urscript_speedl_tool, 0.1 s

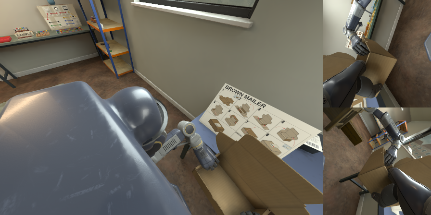R 321 606 -59, 25 88 40, -51 -23 83, 4, tips 15 34 124, 23 52 125, 4 53 125, -12 55 122, -29 58 110. L 236 613 153, 49 87 4, -28 12 95, 3, tips 16 -37 124, 20 -56 124, 5 -54 126, -13 -54 121, -28 -58 108. Base. Head 63 49. Camera 1438, 0 75 66, 100 0 0

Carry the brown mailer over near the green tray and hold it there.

speedl(in_tool([-0.006, -0.004, 0.000, 0.00, 0.00, 0.00]), a=5) # right
rq_move(255) # right
set_thumb([0.000, 0.000, 0.000]) # right
set_index([0.000, 0.000, 0.000]) # right
set_middle([0.000, 0.000, 0.000]) # right
set_ring([0.000, 0.000, 0.000]) # right
set_little([0.000, 0.000, 0.000]) # right
speedl(in_tool([0.000, 0.000, 0.000, 0.00, 0.00, 0.00]), a=5) # left
rq_move(255) # left
set_thumb([0.000, 0.000, 0.000]) # left
set_index([0.000, 0.000, 0.000]) # left
set_middle([0.000, 0.000, 0.000]) # left
set_ring([0.000, 0.000, 0.000]) # left
set_little([0.000, 0.000, 0.000]) # left
set_base([-0.011, 0.329, -0.19])
set_head([0.00, 0.00])
